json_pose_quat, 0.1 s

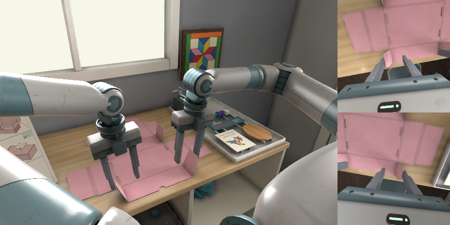R 505 -44 64, 0 9 -100, 0 -100 -9, 63. L 504 173 64, 0 -10 -99, 1 -99 10, 64. Base. Camera 13 301 534, 78 -43 -46, -48 -88 1
{"right": {"position": [0.505, -0.044, 0.064], "rotation": [0.046, -0.999, -0.002, -0.001], "gripper": 0.063}, "left": {"position": [0.504, 0.173, 0.064], "rotation": [0.050, 0.999, 0.004, 0.001], "gripper": 0.064}, "base": [0.000, 0.000, 0.000]}

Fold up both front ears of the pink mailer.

{"right": {"position": [0.505, -0.007, 0.067], "rotation": [0.129, -0.992, -0.002, 0.000]}, "left": {"position": [0.504, 0.137, 0.068], "rotation": [0.133, 0.991, 0.004, 0.001]}}
